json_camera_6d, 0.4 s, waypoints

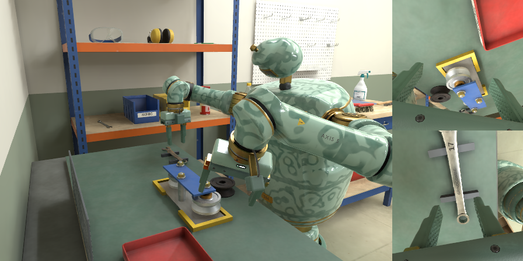R -78 41 1155, 1 97 24, 86 -13 49, 48. L 66 132 618, -19 75 63, -96 -26 2, 99. Base. Camera 446, 0 -97 -26
{"right": {"position": [-0.078, 0.041, 1.155], "rotation": [-0.509, -0.202, 0.837, 0.861, -0.135, 0.491], "gripper": 0.048}, "left": {"position": [0.066, 0.132, 0.618], "rotation": [-0.180, 0.601, -0.779, -0.965, -0.263, 0.020], "gripper": 0.099}, "base": [0.000, 0.000, 0.000]}

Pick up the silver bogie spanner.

{"right": {"position": [-0.080, 0.041, 1.180], "rotation": [-0.439, -0.222, 0.871, 0.898, -0.125, 0.421], "gripper": 0.051}, "left": {"position": [0.080, 0.143, 0.569], "rotation": [0.372, 0.731, -0.573, -0.896, 0.121, -0.427], "gripper": 0.110}, "base": [0.000, 0.000, 0.001]}
